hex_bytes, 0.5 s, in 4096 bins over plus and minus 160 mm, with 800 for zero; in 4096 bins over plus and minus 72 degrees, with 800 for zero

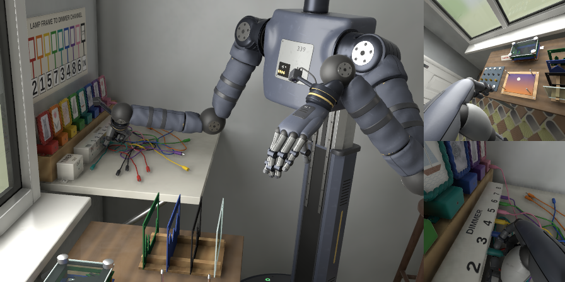R -359 629 1664, -47 87 12, 23 0 97, 7, tips 15 31 105, 18 61 108, 7 44 64, -10 43 57, -22 41 51. L 185 386 952, 0 100 0, 79 0 61, 96, tips 15 12 123, 21 -106 124, 4 -106 125, -13 -107 122, -28 -104 102. Base. Camera 646, 2 34 94, 100 -5 0

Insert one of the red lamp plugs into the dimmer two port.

7A77C75F182F7FF7A9EA980C8068098037EE7FF7F37FF8438027FA83C7FD7EC8478008008008008008000008008008008008008008008008008008008008008008007FD8007FF
